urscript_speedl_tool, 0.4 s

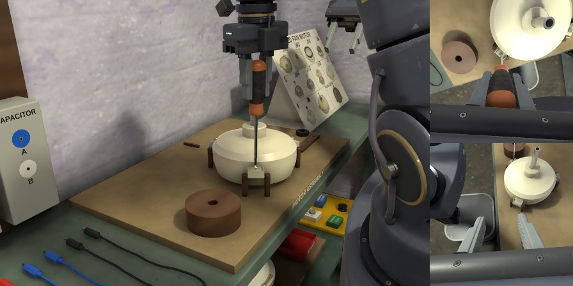R 288 128 913, -40 71 -58, -83 -1 56, 46. L 69 171 691, 0 100 0, 85 0 53, 29. Base. Camera 405, -1 37 93, 100 3 0

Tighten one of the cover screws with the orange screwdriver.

speedl(in_tool([0.000, 0.000, 0.000, 0.00, 0.00, 0.00]), a=5) # right
rq_move(147) # right
speedl(in_tool([-0.001, -0.006, 0.000, 0.00, -0.01, -2.08]), a=5) # left
rq_move(254) # left
set_base([0.000, 0.000, 0.000])
